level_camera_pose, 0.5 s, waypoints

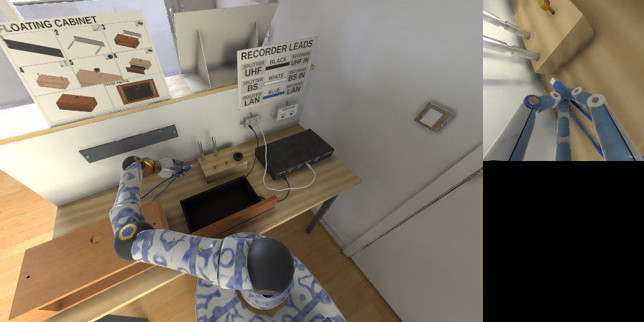R -285 724 587, 49 71 50, -50 70 -50, 0, tips 0 -5 146, 7 4 146, -7 4 146. Base. Camera 1567, 0 75 66, 100 0 0
R429681397549571550450570450000t500500500i500500500m500500500 B500500500

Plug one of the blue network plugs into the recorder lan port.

R429678397550570551453571448013t500517489i478488484m522488484
